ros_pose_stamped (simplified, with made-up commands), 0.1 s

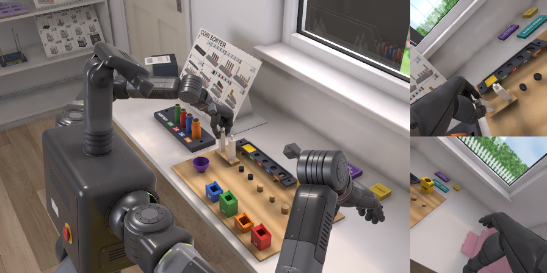R 418 -396 274, 0 0 -100, 100 0 0, 96, tips 15 -12 123, 21 106 124, 4 106 125, -13 107 122, -28 104 102. L 550 266 93, 0 0 -100, -100 5 0, 5, tips 15 -31 125, 16 -59 126, 6 -43 73, -10 -40 66, -21 -39 59. Base. Camera -201 -881 985, 43 72 -55, 85 -53 -3
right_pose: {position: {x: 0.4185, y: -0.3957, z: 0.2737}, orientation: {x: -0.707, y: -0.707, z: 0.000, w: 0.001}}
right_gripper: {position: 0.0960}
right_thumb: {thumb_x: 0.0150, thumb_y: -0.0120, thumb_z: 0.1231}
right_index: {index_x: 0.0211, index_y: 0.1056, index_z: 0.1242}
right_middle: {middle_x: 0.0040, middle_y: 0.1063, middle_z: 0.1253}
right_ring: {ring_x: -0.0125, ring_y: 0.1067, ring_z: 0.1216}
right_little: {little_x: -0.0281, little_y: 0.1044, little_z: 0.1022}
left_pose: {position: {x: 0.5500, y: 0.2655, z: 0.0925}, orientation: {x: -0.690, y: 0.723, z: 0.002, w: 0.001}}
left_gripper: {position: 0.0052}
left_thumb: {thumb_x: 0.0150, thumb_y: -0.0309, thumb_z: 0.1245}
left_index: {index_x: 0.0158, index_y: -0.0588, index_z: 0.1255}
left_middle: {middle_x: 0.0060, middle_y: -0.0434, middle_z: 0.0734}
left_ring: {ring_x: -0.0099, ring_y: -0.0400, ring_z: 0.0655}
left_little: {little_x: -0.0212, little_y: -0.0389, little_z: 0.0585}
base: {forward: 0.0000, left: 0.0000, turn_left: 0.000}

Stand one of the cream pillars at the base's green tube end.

right_pose: {position: {x: 0.4186, y: -0.3955, z: 0.2737}, orientation: {x: -0.707, y: -0.707, z: 0.001, w: 0.001}}
left_pose: {position: {x: 0.5501, y: 0.2657, z: 0.0924}, orientation: {x: -0.691, y: 0.723, z: 0.002, w: 0.001}}
left_gripper: {position: 0.0000}
left_thumb: {thumb_x: 0.0190, thumb_y: -0.0625, thumb_z: 0.1107}
left_index: {index_x: 0.0216, index_y: -0.0292, index_z: 0.1107}
left_middle: {middle_x: 0.0060, middle_y: -0.0433, middle_z: 0.0705}
left_ring: {ring_x: -0.0099, ring_y: -0.0400, ring_z: 0.0630}
left_little: {little_x: -0.0205, little_y: -0.0389, little_z: 0.0565}
base: {forward: 0.0001, left: -0.0001, turn_left: 0.000}
